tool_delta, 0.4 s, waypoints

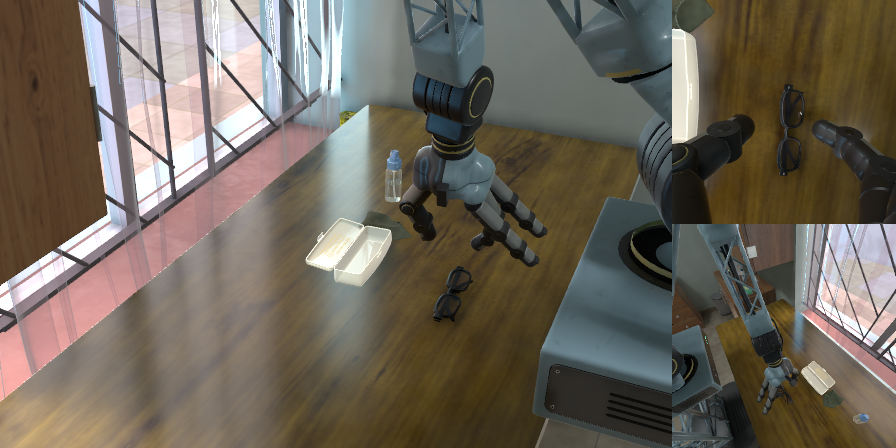R 183 647 1163, 10 95 29, 93 1 -36, 54, tips 0 -40 176, 30 123 158, 0 37 178, -30 123 158. Camera 752, 0 48 88, 100 0 0

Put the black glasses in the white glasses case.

R505510505499499502501t500500500i500502499m500500500r500502499
